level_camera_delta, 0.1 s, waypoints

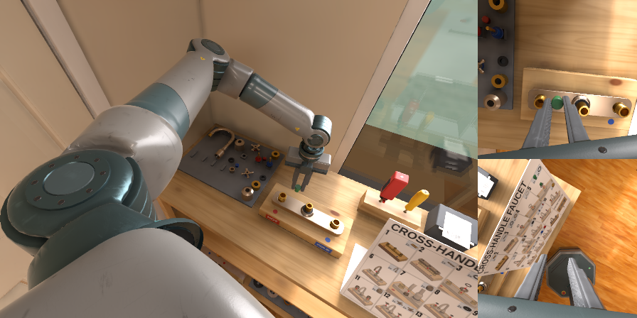R 486 406 -5, 0 100 0, -21 0 -98, 40. L 212 661 458, 0 100 0, 95 0 -31, 21. Base. Head 47 48. Camera 813, 0 75 67, 100 0 0

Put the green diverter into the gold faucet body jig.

R500500500500500500500 L539502444501500500491 B500500501 E499500
